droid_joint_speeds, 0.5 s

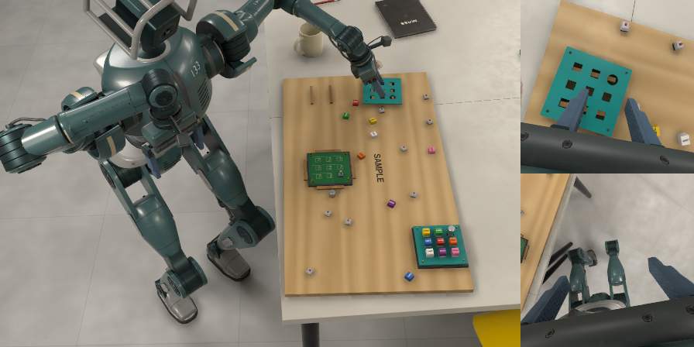R joints 142 41 -102 112 -46 98 -110, 321 -144 374, 0 0 -100, 0 -100 0, 110. L joints 106 122 -115 118 -124 67 -125, 272 599 70, 31 35 -89, 76 -65 1, 52. Torso joints 311. Base. Camera 1239 -591 1450, -53 38 -76, 66 75 -8

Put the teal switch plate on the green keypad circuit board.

[0.00, 0.00, 0.00, 0.00, 0.00, 0.00, 0.00, 0.00, -0.04, 0.10, -0.03, -0.15, 0.07, -0.27, -0.38, 0.53, -0.002, 0.000, 0.000, 0.000]
